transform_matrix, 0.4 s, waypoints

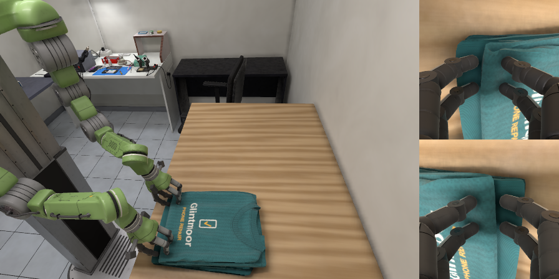R 542 -138 57, 35 7 -93, -91 -19 -36, 25, tips 18 -21 146, 18 20 146, -18 20 146, -18 -21 147. L 503 48 57, 35 7 -93, 92 19 35, 25, tips 18 21 146, 18 -20 146, -18 -20 146, -18 21 147. Base. Camera 846 -420 809, -26 72 -64, 96 28 -7
right matrix: 0.203 -0.913 0.353 0.542 -0.979 -0.189 0.074 -0.138 -0.001 -0.361 -0.933 0.057; gripper: 0.025; thumb: 0.018 -0.021 0.146; index: 0.018 0.020 0.146; middle: -0.018 0.020 0.146; ring: -0.018 -0.021 0.147
left matrix: -0.199 0.916 0.347 0.503 0.980 0.185 0.073 0.048 0.002 0.355 -0.935 0.057; gripper: 0.025; thumb: 0.018 0.021 0.146; index: 0.018 -0.020 0.146; middle: -0.018 -0.020 0.146; ring: -0.018 0.021 0.147
base: 0.000 0.000 0.000

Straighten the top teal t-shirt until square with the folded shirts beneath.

right matrix: 0.203 -0.913 0.353 0.545 -0.979 -0.189 0.075 -0.138 -0.002 -0.361 -0.933 0.057; gripper: 0.015; thumb: 0.018 -0.016 0.146; index: 0.018 0.014 0.146; middle: -0.018 0.016 0.146; ring: -0.018 -0.016 0.147
left matrix: -0.200 0.917 0.346 0.506 0.980 0.186 0.074 0.048 0.003 0.354 -0.935 0.056; gripper: 0.015; thumb: 0.018 0.015 0.147; index: 0.018 -0.014 0.147; middle: -0.018 -0.014 0.147; ring: -0.018 0.014 0.147
